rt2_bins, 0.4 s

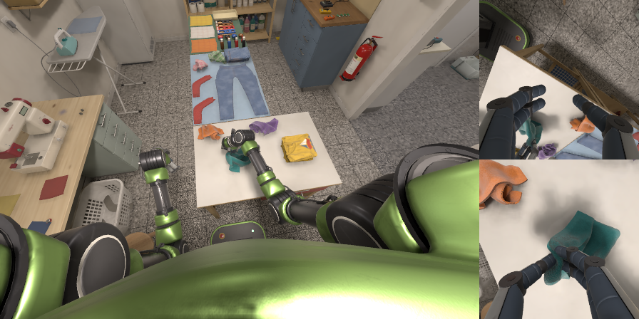R 582 -31 946, 23 -2 -97, -25 -97 -4, 0, tips 0 -11 144, 12 2 147, -12 4 146. L 491 275 1032, 13 -11 -99, 85 52 5, 41, tips 0 29 145, 12 -28 146, -12 -28 147. Base. Head -9 63. Camera 96 -9 1772, 45 -7 -89, -15 -99 0

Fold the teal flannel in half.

0 130 159 104 121 137 133 255 128 128 128 128 128 128 128 128 128 128 128 128 128 128 128 173 128 128 128 128 128 128 128 128 128 128 128 128 128 128
